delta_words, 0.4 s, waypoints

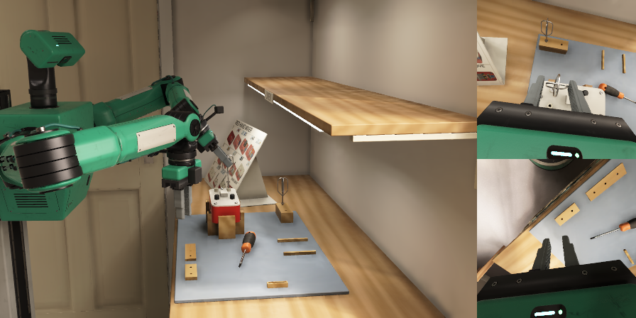R -135 392 1219, 0 100 1, 41 -1 91, 21. L -38 367 1665, 64 77 4, 8 -2 -100, 43. Base. Camera 577, 0 21 98, 100 1 0

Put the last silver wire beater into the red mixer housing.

R right 0 L right 4 up 45 away 2 tipaway 0 open 7
